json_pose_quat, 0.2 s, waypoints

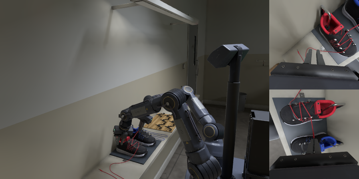R 545 -111 142, 33 5 -94, 94 -6 33, 2. L 572 120 141, 37 -8 -93, -67 -71 -21, 15. Base. Camera -27 975 719, 47 -85 -23, -88 -48 -4
{"right": {"position": [0.545, -0.111, 0.142], "rotation": [0.098, 0.715, 0.678, 0.142], "gripper": 0.002}, "left": {"position": [0.572, 0.120, 0.141], "rotation": [0.036, -0.906, 0.377, -0.190], "gripper": 0.015}, "base": [0.000, 0.000, 0.000]}

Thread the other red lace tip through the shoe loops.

{"right": {"position": [0.536, -0.121, 0.165], "rotation": [0.145, 0.724, 0.667, 0.097], "gripper": 0.000}, "left": {"position": [0.584, 0.154, 0.131], "rotation": [0.021, -0.932, 0.303, -0.196]}}
